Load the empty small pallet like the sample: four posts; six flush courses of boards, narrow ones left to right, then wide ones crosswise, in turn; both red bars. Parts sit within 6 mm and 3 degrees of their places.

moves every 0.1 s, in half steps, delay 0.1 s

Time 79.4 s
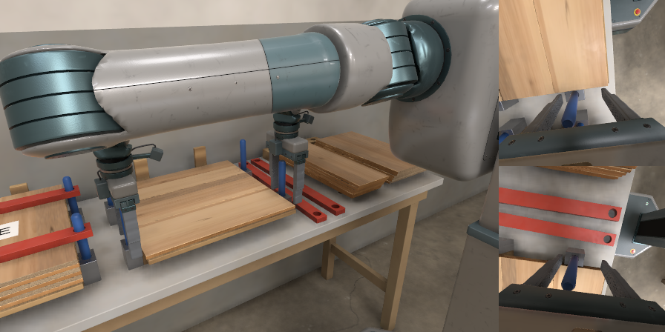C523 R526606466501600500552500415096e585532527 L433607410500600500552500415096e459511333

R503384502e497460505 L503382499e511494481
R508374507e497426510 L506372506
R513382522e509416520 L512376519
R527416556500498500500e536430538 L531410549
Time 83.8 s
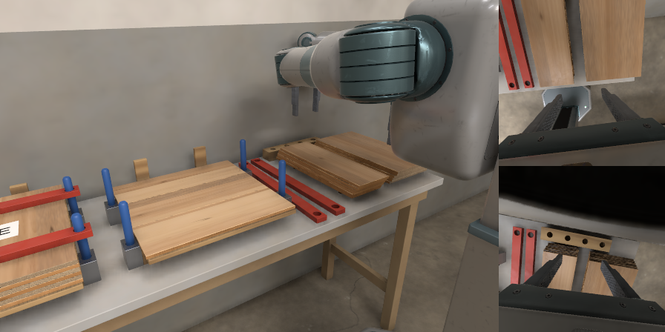C523 R555582587500600500583500556096e634514554 L616582497499600499583501556096e533524491

L499498497
R500496496
B500499500
B500491497
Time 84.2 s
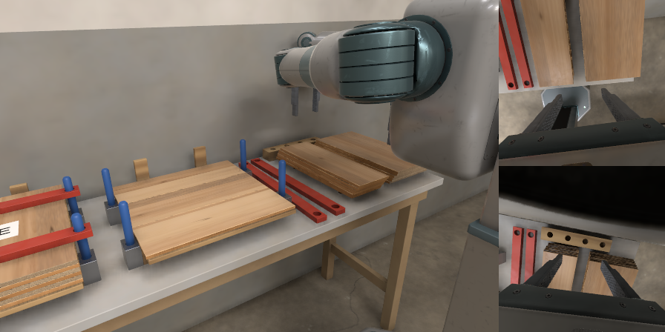C523 R555582587500600500583500556096e634514554 L616582497500600499583500556096e533524491

B501476493
B501461490
B501453488
B501453487
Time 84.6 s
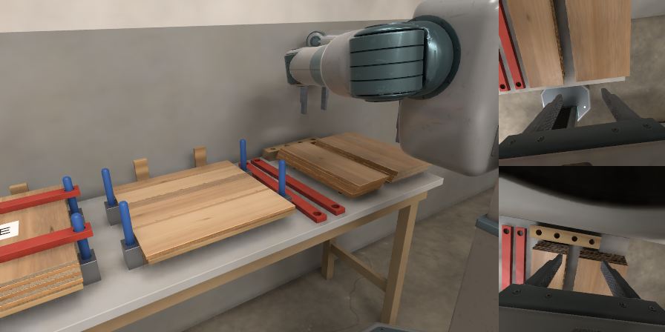C523 R572582596500600500585500553096e650514560 L630582504500600500584500554096e547525501

B501461489
B501476493
hold
hold
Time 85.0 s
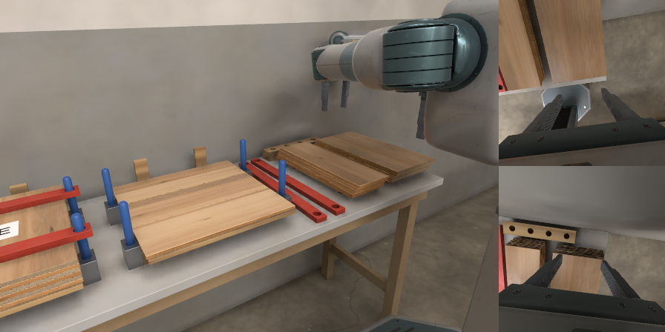C523 R587582603499600500586501551096e663514566 L644582510499600499586501552096e559524509

hold
hold
hold
hold
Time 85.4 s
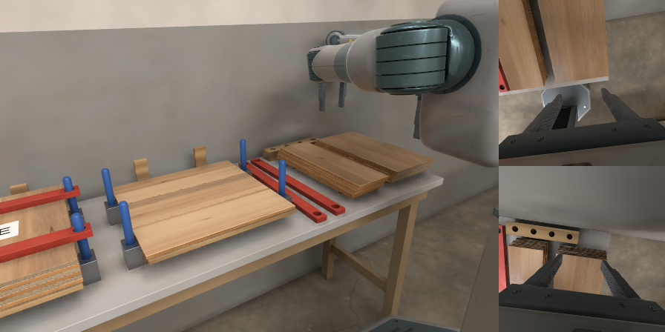C523 R586582602500600500586500551096e663514566 L642582510500600499585500552096e559524508

hold
hold
hold
hold
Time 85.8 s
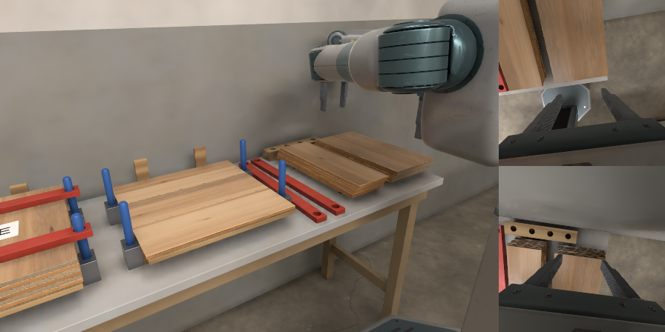C523 R586582602500600500586500551096e663514566 L642582510500600500585500552096e559524508

hold
hold
hold
hold
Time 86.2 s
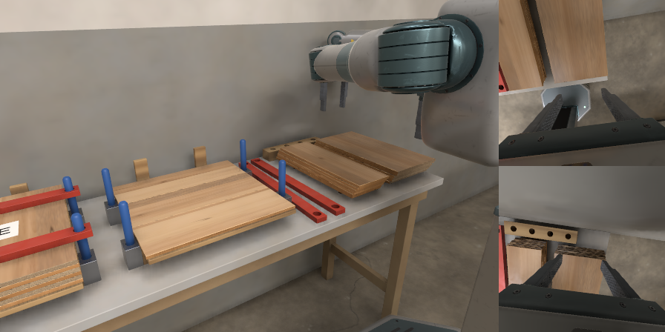C523 R586582602500600500586500551096e663514566 L642582510500600499585500552096e559524508

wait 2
R499512497 L499512497
R499530495 L499530497
R499558495 L498558496
R499578495 L497578498
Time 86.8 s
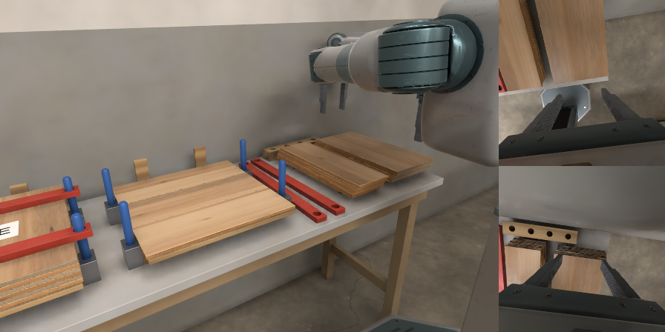C523 R586586602500600500586500551096e663516565 L642586510500600499585500552096e558527508

R498592496 L498592496
R499596495 L499596497
R499590495 L499590497
R499578495 L497578498
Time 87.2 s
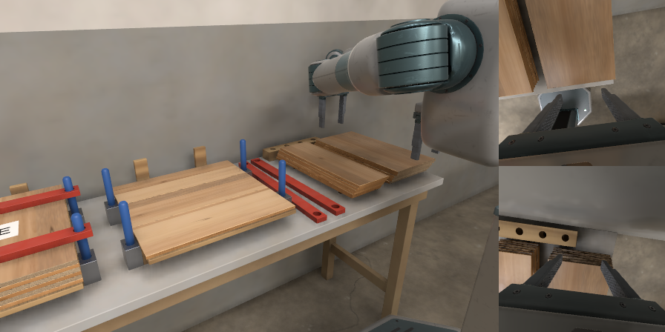C523 R586603602500600500586500551096e661525564 L642603510500600499585501552096e558537506

R500554493 L496554500
R502530492 L495532504
R506510490 L494512506
R509502485 L492502509
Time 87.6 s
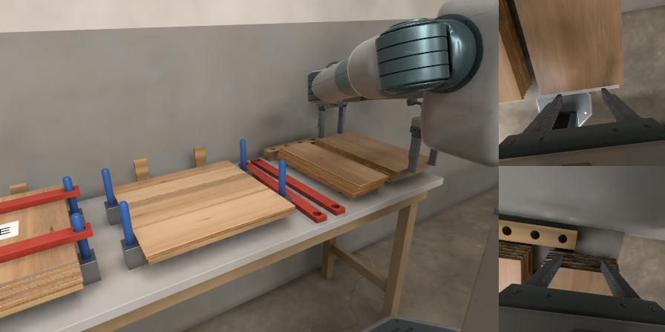C523 R586611601500600500586500551096e661529564 L641611510500600499585501552096e557541505

R512498477 L488498516
R514498473500498500500 L485498521
R513498475 L485498521
L485498521
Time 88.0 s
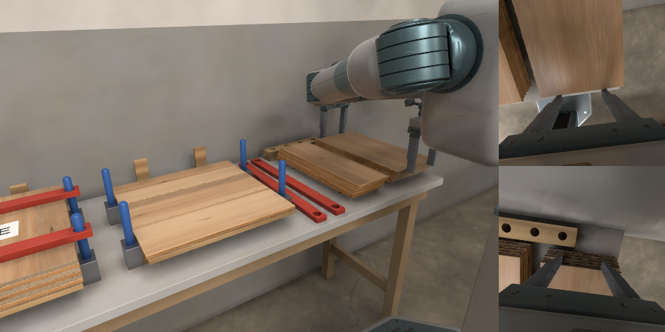C523 R587610600499600503586500552096e665529564 L641611511501600497586500552097e556541504

hold
hold
R510488476 L482484522
R510470476 L482464522
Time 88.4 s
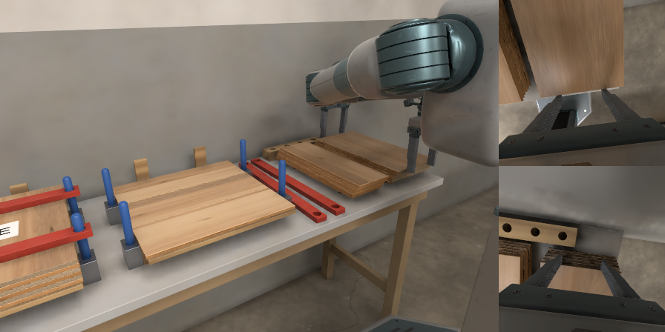C523 R587610600498600504586500552096e666529565 L641611511502600496586500552097e556542504

R510436476 L482432522509498505500
R510412476 L479406520
R510406476491504495500 L455400506509504505500
R508416475491512495500 L426408491509512505500
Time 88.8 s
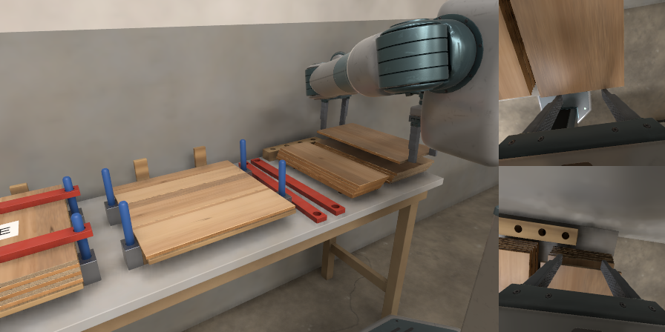C523 R587597600498600504586500551096e667522566 L640597510502600496586501551097e555534506

R506440471491522495500 L394432474510520503500
R502460469491526495500 L375454468510526503500
R504474463491530495500 L366470467510528503500
R503478460490530497500 L365474469510530503500
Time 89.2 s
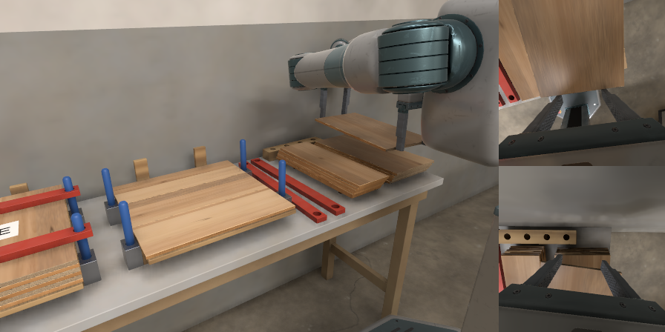C523 R586588599499600505594500535096e667517566 L623589502502600496594500535097e538529503

R504480454490530497500 L366474471510530503500
R505482449489530498500 L365474473510530503500
R502482445489530498500 L364474478510530503500
R500480442489530498500 L367474481510530503500
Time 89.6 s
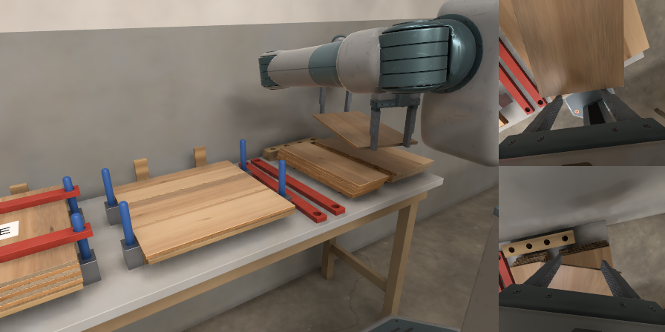C523 R587585596499600505599500513096e668516566 L601585493501600495599500513097e516525493

R499480439489530498500 L373474487511528502500
R497482438488528500500 L384474492511528502500
R497484442488524500500 L408478499511522502500
R495488450488518500500 L436482506511516502500
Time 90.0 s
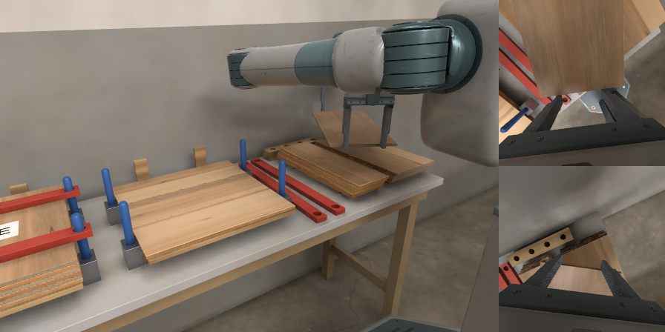C523 R587582591501600505600500493096e670515566 L581582487500600495600500493097e498522479

R494492459 L466488515510508499500
R493496465
hold
hold
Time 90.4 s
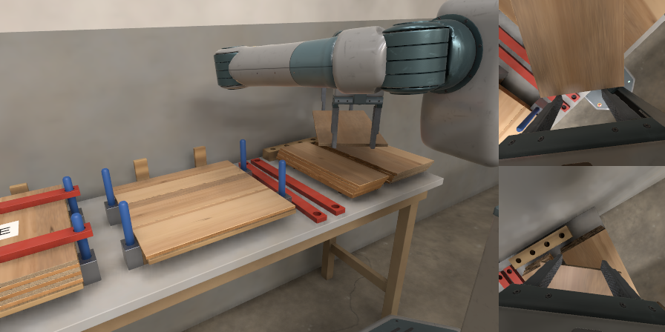C523 R587581589501600504599499489096e670514566 L576582486500600495599500489097e494521475

L503492523
B500501501
B502506507
B504515517
B507526530
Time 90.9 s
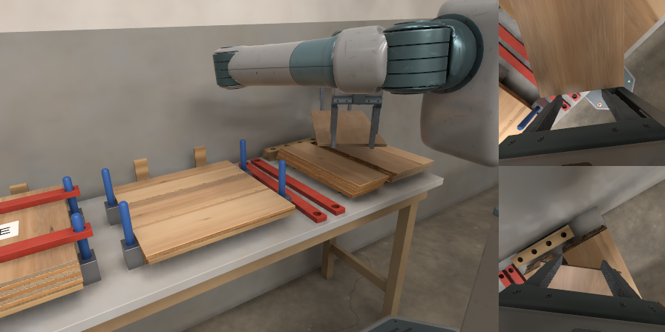C523 R582581588500600504600500491096e663514567 L573582484499600495600501491097e489521471

B509537542
B511547553
B512555562
B512560569
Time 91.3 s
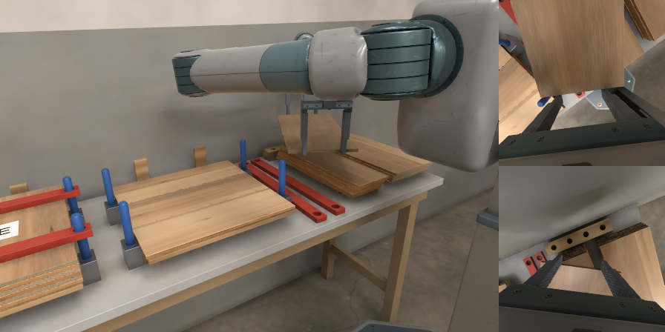C523 R537581572500600504600500506096e621514564 L543582468500600495600500506097e464521442

B513563573
B513565575
B513565575
B513563573
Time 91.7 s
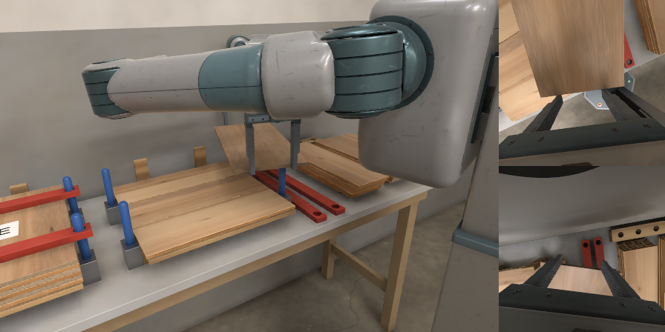C523 R478581538500600504596499528096e563514548 L507582438502600495596500528097e436521396

B513559568
B512554561
B510546553
B508536543
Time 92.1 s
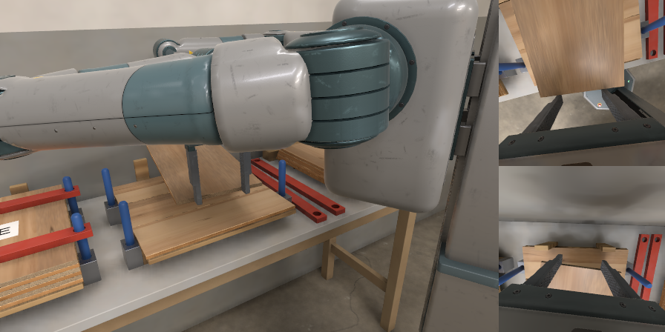C523 R435581499499600504589499545096e517514525 L482582406503600496589499545097e420521352

B506525531
B504515517
hold
hold
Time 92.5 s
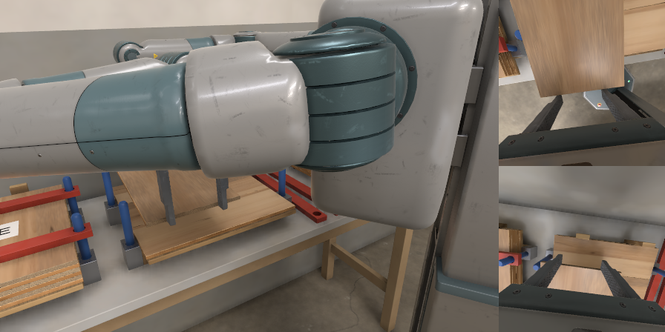C523 R423581485499600504586499550096e503514516 L476582395503600496586500550097e417521337

hold
hold
hold
hold
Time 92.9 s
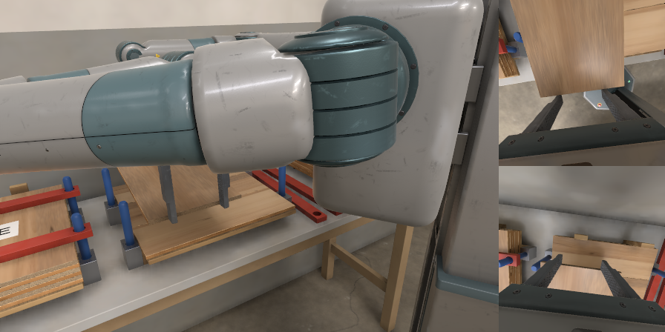C523 R424581486498600504586499550096e503514516 L476582396503600496586500550097e417521337

hold
hold
hold
hold
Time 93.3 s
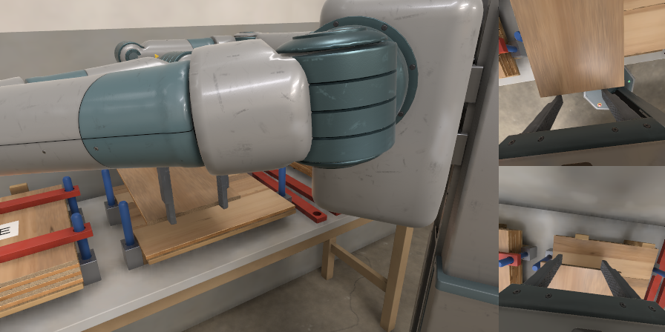C523 R424581486498600504586499550096e503514516 L476582396503600496586500550097e417521337

hold
R502498485 L481494533
R491500499 L470496550
R471504525493496496500 L455498576
R459514538 L445508593509496505500
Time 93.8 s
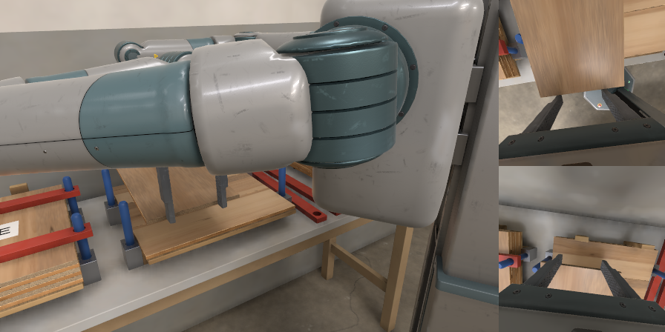C523 R422581488499600504586499550096e502514515 L474582399503600496586500550097e417522339

R466548529 L452540576510496506500
R483582506 L469576549510496506500
R499606486 L486600524
R505606480 L492602514
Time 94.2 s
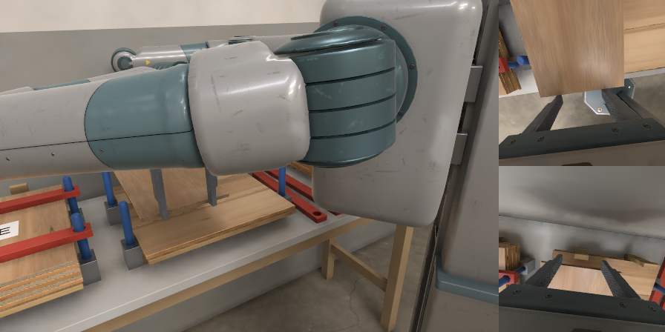C523 R415591497499600503586499552096e499520512 L469591408503600496586500552097e419530341

R507588481 L493584512e510554487
R507564484 L493560512
R504538486 L489534514
R502522489 L488518516
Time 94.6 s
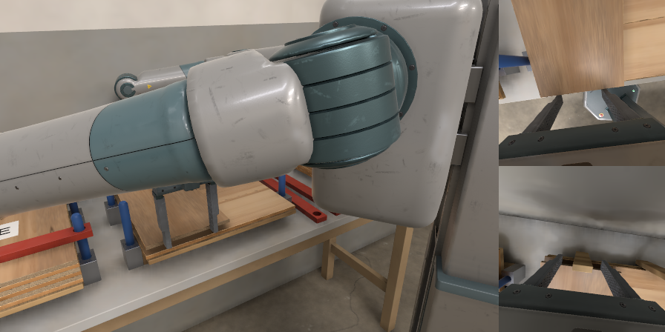C523 R415606497499600503586499552096e499527510 L469606408502600497586500552097e420538339

R502510489 L488508516
R503506488 L489502514
L492498514
hold
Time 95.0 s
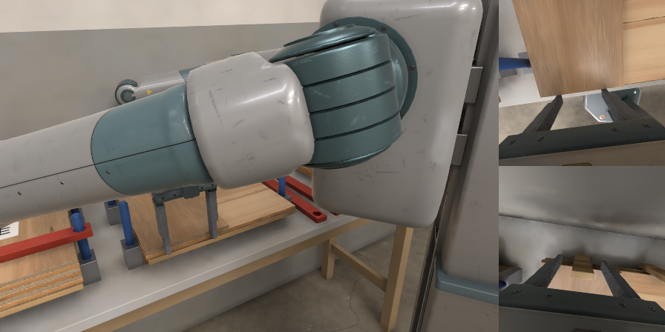C523 R414608498499600502586500552096e498529510 L468609408502600498586500552097e421539339

hold
R501496494 L500496500
R496492502 L505490491
R494470506 L507468488
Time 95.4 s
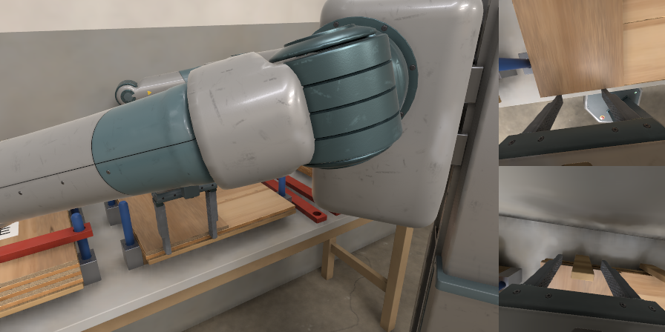C523 R414609497499600502586500552096e498529509 L468609409501600498586500552096e420539339

R495440509 L509442489
R498408503498498499500 L509412496
R503396502500496500500 L520398505500496500500
R508416498500486500500 L551418523500486500500
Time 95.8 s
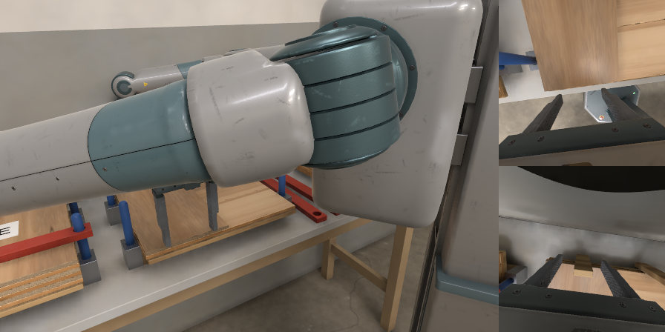C523 R413598499500600500585500552096e497522510 L469598407500600500585500553096e419532340

R515450495500478500500 L584450543500478500500e516478602
R517480494500470500500 L607480559498472499500e532498633
R520492493500468500500 L613494567498468499500
R522496490500468500500 L614498570500468500500
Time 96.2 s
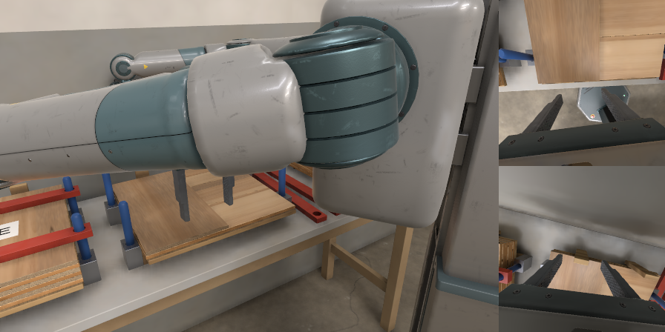C523 R415590498500600501577500563096e499519512 L483589415500600500577500563096e423529361

R524498487500468500500 L612498569500468500500
R526498483500468500500 L611498571500468500500
R529498482500468500500 L608498573500466500500
R531498479500468500500 L606498580503466499500e574488614
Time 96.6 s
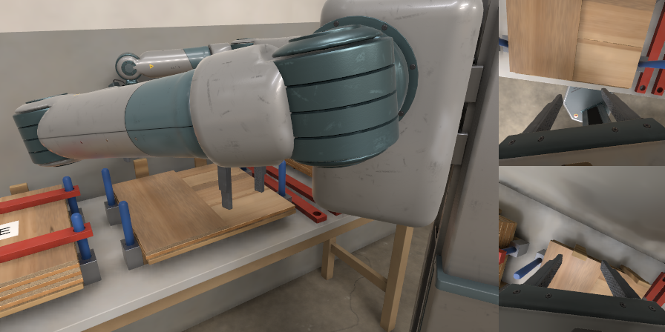C523 R419590496500600501563500577096e503519515 L502589428500600499563501577096e435532384

R533498476501468498500 L604498580503468499500e574468607
R535498477501468498500 L596498578503470499500e575470596
R533496476500470500500 L588498571500472500500
R528496480498476499500 L568498557501476498500
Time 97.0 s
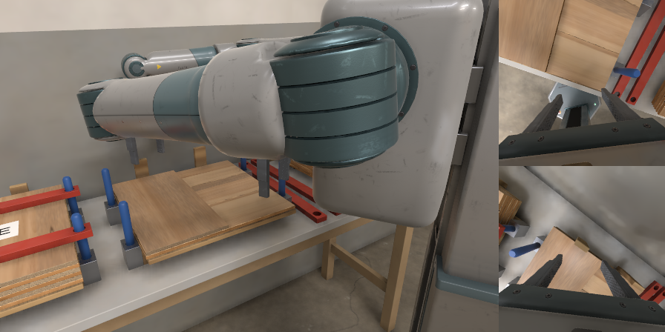C523 R424590493500600501547499588096e506519518 L520590442500600499547501588096e449528403

R521498484498484499500 L548498540503482499500
L524498522
R504498493
L503498499
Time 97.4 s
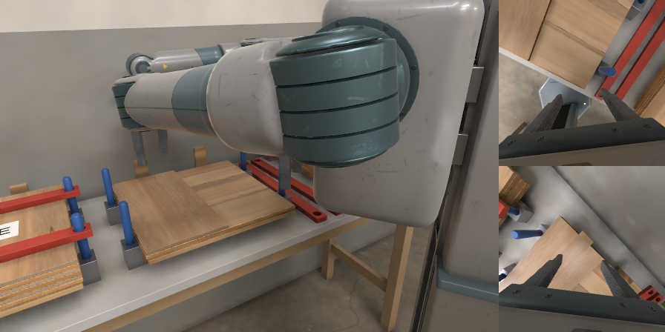C523 R428590491500600500538500592096e507519519 L528589449500600500538500593096e455528408

L502498497500500500500
hold
hold
B500499499
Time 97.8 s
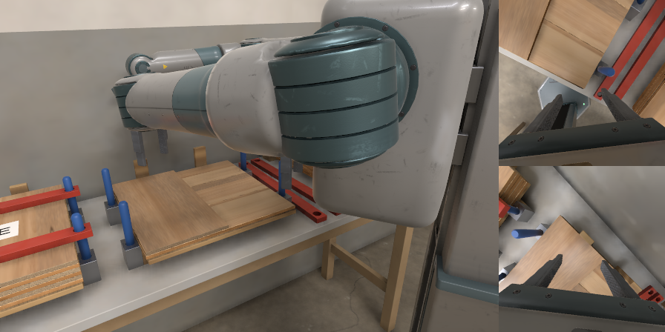C523 R428590490500600500538500592096e507519520 L528589449500600500538500593096e455528408

B498494494
B496485485
B493475473
L507500504 B489465462
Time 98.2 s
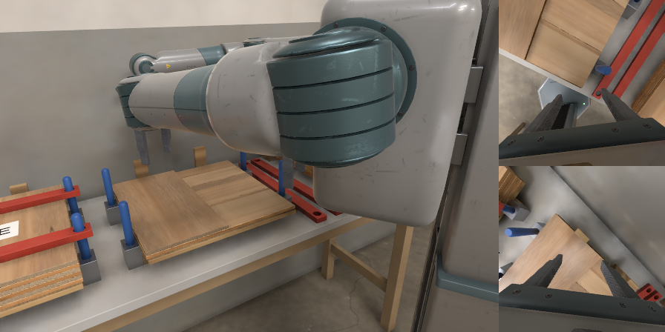C523 R433589497500600501541499591096e518519526 L532589453501600500540500592096e460528417

B486456453
B484449445
B481444438
B479440433
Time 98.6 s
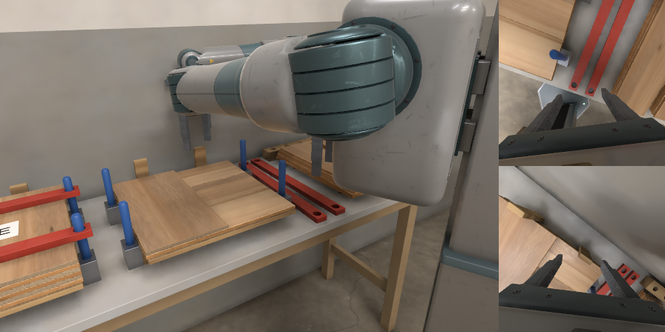C523 R468590530500600500554500584096e558519548 L559589472500600500554500584096e484528449

B479438431
B479437430
B479438431
B480441435
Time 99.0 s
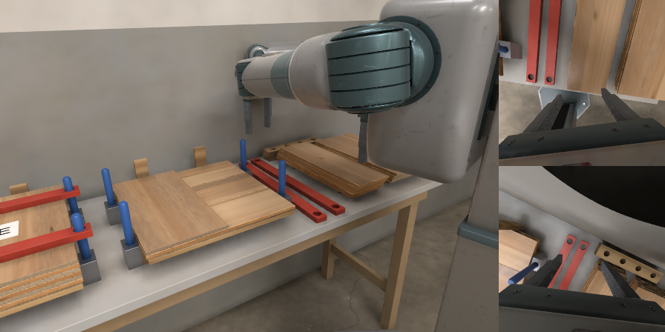C523 R523590567500600500570500571096e614519565 L600590491500600500570500572096e522528484

B482446440
B484453447
B487460455
R496498495 B490469465
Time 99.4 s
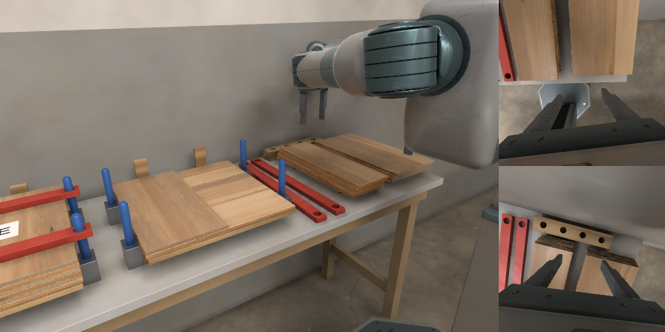C523 R573590587500600500582500558096e660519570 L636590499500600500581501559096e555528505

B494479476
B497489488
R495498497501498498500
hold
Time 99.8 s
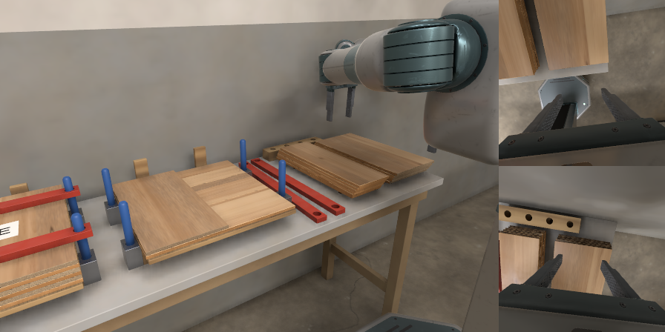C523 R591590593500600500585500553096e672519570 L649590501500600500584500554096e565528510

hold
hold
hold
hold
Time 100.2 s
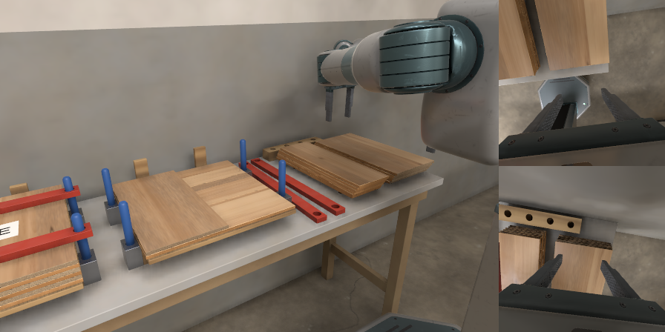C523 R591590593500600500584500554096e673519570 L649589501500600500584500554096e565528510

hold
hold
hold
hold
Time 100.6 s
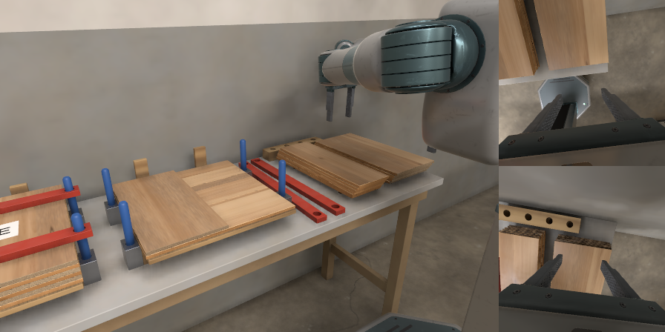C523 R591590593500600500584500554096e672519570 L649589501500600500584500554096e565528510

hold
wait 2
R497508505 L495508504
R491520515 L489522514
R482542531500502500500 L478544529
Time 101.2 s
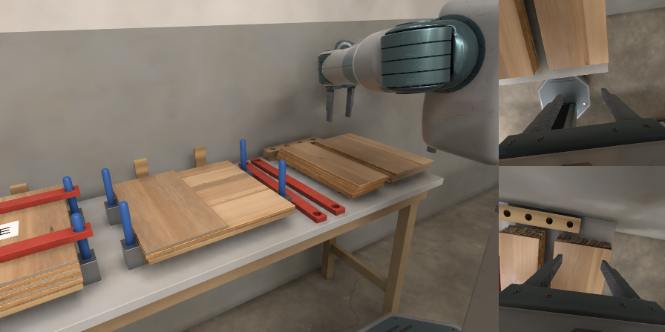C523 R591590593500600500584500554096e672520570 L649590501500600500584500554096e564529509

R475562541 L469562540500502500500
R473576545 L466576542
R476582540502502501500 L470582538
R486576524 L481576524
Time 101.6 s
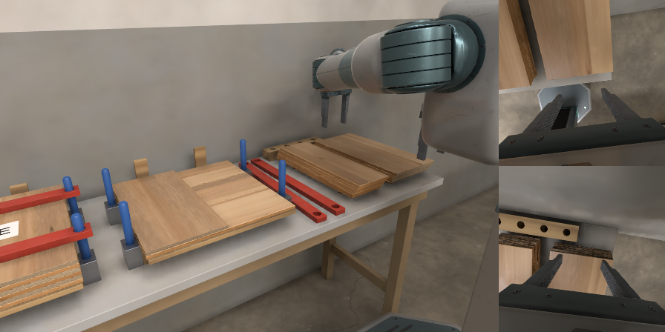C523 R586602601500600499585500553096e664526568 L644601508500600499585500553096e559535508

R494564510 L491566511
R501542498 L495544504
R505522491 L494524506
R507508488 L493506508
